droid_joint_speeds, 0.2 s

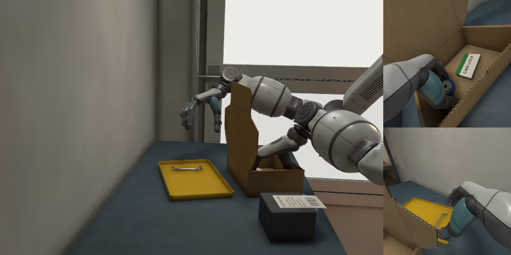R joints 35 25 11 82 64 -79 -17, 739 -369 157, 1 53 -85, 95 25 17, 90, tips 21 3 153, 30 113 154, 6 113 154. L joints 49 19 -76 108 9 -82 68, 527 -143 23, 0 -2 -100, -98 20 0, 65, tips 21 -16 153, 30 -100 154, 5 -103 154. Torso joints 554. Base. Camera 780 1004 455, 0 -98 -22, -100 0 2

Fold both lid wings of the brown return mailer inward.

[0.00, 0.00, 0.00, 0.01, 0.00, 0.00, 0.00, 0.24, 0.000, 0.000, 0.000, 0.000, 0.000, 0.000, 0.000, 0.000, 0.000, 0.00, 0.00, 0.00, 0.00, 0.00, 0.00, 0.00, 0.34, 0.000, 0.006, 0.000, 0.000, 0.000, 0.000, 0.000, 0.000, 0.000, -0.001, 0.000, 0.000, 0.00]
